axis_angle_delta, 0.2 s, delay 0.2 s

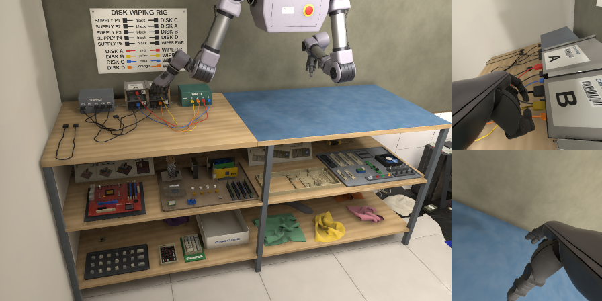R 321 -321 188, 0 0 -100, 94 -34 0, 96, tips 15 -12 123, 26 105 124, 5 106 125, -16 106 122, -40 102 103. L 341 522 94, 22 6 -97, 41 -91 4, 5, tips 16 -32 108, 22 -61 109, 5 -44 74, -11 -40 66, -27 -38 60. Base. Camera -1477 660 736, 85 -24 -47, -25 -97 3

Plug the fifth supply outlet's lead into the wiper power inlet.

right position: 0.0 0.0 0.0
left position: -1.8 3.3 1.5; rotation: -0.01 0.27 0.96 1.5; gripper: 0.5; thumb: 0.0 0.0 0.0; index: 0.0 0.0 0.0; middle: 0.0 0.0 0.0; ring: 0.0 0.0 0.0; little: 0.0 0.0 0.0
base: 0.0 0.0 0.0
